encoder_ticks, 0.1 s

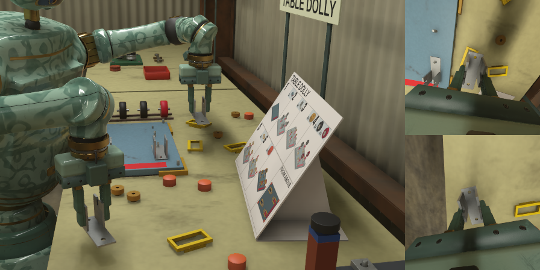R joints 108 66 -87 102 -127 116 -143, 520 -372 67, 0 -1 -100, 64 77 0, 34. L joints 119 42 -92 104 140 -117 41, 523 193 121, 0 1 -100, 87 50 0, 34. Torso joints 188. Base. Camera 954 -1043 495, -30 89 -33, 94 33 2
3280,2801,1053,3209,602,3370,420,34,3400,2531,1005,3228,3643,719,2509,34,188,0,0,2048

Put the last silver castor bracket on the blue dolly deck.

3301,2773,1079,3275,604,3423,545,23,3401,2532,1006,3229,3643,719,2509,23,188,0,0,2048
